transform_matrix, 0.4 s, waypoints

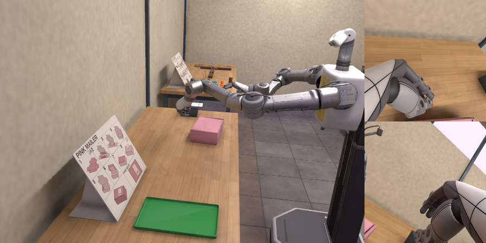R 642 -255 203, 74 -1 -67, 67 -1 74, 32, tips 15 27 134, 25 75 135, 6 75 135, -12 76 131. L 839 -14 161, -23 -68 -69, -90 -12 41, 0, tips 18 -46 132, 26 -56 136, 6 -54 135, -11 -55 131. Base. Camera 485 1757 784, 20 -91 -36, -97 -22 3
right matrix: 0.010 0.671 0.741 0.642 1.000 -0.007 -0.007 -0.255 0.001 0.741 -0.671 0.203; gripper: 0.032; thumb: 0.015 0.027 0.134; index: 0.025 0.075 0.135; middle: 0.006 0.075 0.135; ring: -0.012 0.076 0.131
left matrix: 0.362 -0.903 -0.231 0.839 -0.722 -0.115 -0.682 -0.014 0.589 0.413 -0.694 0.161; gripper: 0.000; thumb: 0.018 -0.046 0.132; index: 0.026 -0.056 0.136; middle: 0.006 -0.054 0.135; ring: -0.011 -0.055 0.131
base: 0.000 0.000 0.000

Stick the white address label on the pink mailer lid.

right matrix: -0.184 0.646 0.741 0.643 0.960 0.279 -0.005 -0.253 -0.210 0.710 -0.672 0.203; thumb: 0.014 0.027 0.134; index: 0.025 0.075 0.136
left matrix: 0.268 -0.929 -0.254 0.836 -0.763 -0.044 -0.645 -0.014 0.588 0.367 -0.721 0.162; index: 0.026 -0.055 0.136; middle: 0.006 -0.054 0.134
